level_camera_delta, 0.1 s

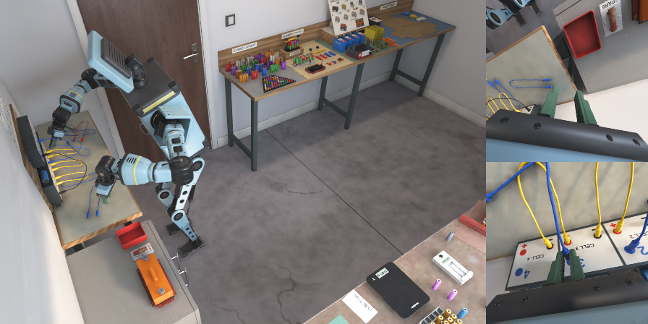R -1131 1320 1589, -48 83 -29, 52 0 -85, 11. L -630 1199 1068, -26 97 3, -11 0 -99, 30. Base. Camera 1432, -1 68 73, 100 2 0

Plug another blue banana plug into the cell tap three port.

R500499500500500500489 L500500500 B500500500
